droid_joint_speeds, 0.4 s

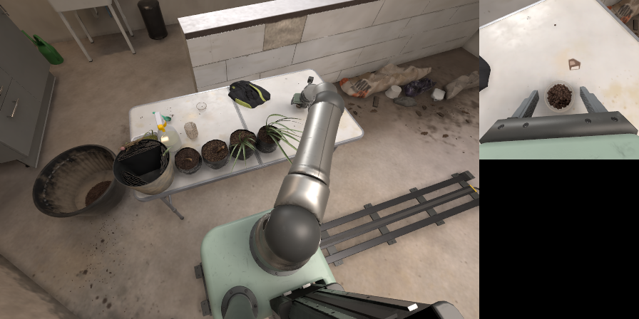R joints 42 84 13 47 -9 17 -11, 700 -461 650, 51 -24 -83, -42 -91 1, 82. Torso joints 480. Base. Camera -4 129 1475, 48 -15 -86, -31 -95 0

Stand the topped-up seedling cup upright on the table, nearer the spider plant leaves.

[0.05, -0.38, -0.03, 0.51, 0.01, -0.13, 0.04, 0.26, 0.000, 0.000, 0.000, 0.000]
